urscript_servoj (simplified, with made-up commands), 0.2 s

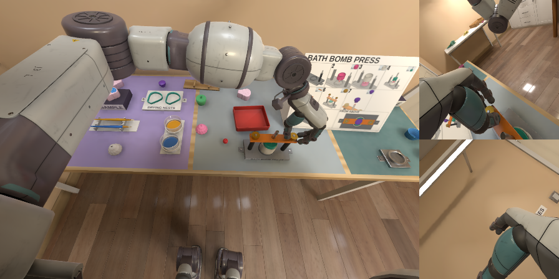R joints 40 51 45 133 73 -62 91, 528 -435 654, 63 78 5, 76 -62 20, 119, tips 21 -14 152, 30 130 154, 6 130 155. L joints 108 12 -96 101 96 -49 -23, 514 -272 126, 0 -1 -100, 30 95 -1, 22, tips 30 -38 153, 34 -83 155, 7 -77 154. Torso joints 467. Base. Head 4 59. Camera 190 5 592, 52 4 -85, 8 -100 0
right: servoj([0.6898, 0.8907, 0.7783, 2.3257, 1.2687, -1.0825, 1.5906])
right: rq_move(0)
right: set_thumb([0.021, -0.014, 0.152])
right: set_index([0.030, 0.130, 0.154])
right: set_middle([0.006, 0.130, 0.155])
left: servoj([1.8901, 0.2019, -1.6755, 1.7668, 1.6822, -0.8507, -0.3999])
left: rq_move(208)
left: set_thumb([0.030, -0.038, 0.153])
left: set_index([0.034, -0.083, 0.155])
left: set_middle([0.007, -0.077, 0.154])
set_torso([0.467])
set_base([0.000, 0.000, 0.0000])
set_head([0.0784, 1.0237])

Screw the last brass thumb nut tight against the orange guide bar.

left: servoj([1.8921, 0.2007, -1.6764, 1.7690, 1.6788, -0.8560, -0.3896])
left: rq_move(190)
left: set_thumb([0.027, -0.032, 0.153])
left: set_index([0.034, -0.088, 0.155])
left: set_middle([0.008, -0.084, 0.154])
